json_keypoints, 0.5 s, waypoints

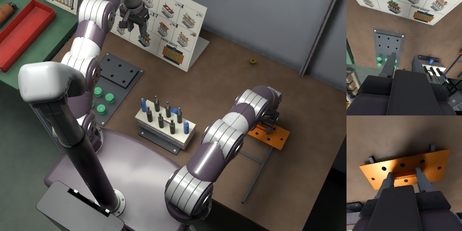R 554 -228 35, -1 0 -100, 0 -100 0, 60. L 550 320 291, 0 0 -100, 1 -100 0, 46. Base. Camera -238 -363 1573, 38 26 -89, 52 -85 -3
{"right": {"points": [554.7, -228.1, 154.6, 553.6, -187.8, 34.6, 553.9, -268.0, 34.5]}, "left": {"points": [550.5, 320.6, 410.7, 550.2, 287.6, 290.8, 549.8, 353.3, 290.7]}, "base": [0.0, 0.0, 0.000]}

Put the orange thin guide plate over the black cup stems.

{"right": {"points": [549.5, -218.5, 178.9, 548.5, -184.1, 58.8, 548.7, -253.6, 59.0]}, "left": {"points": [550.6, 320.7, 410.4, 550.4, 287.6, 290.5, 550.3, 353.3, 290.3]}}
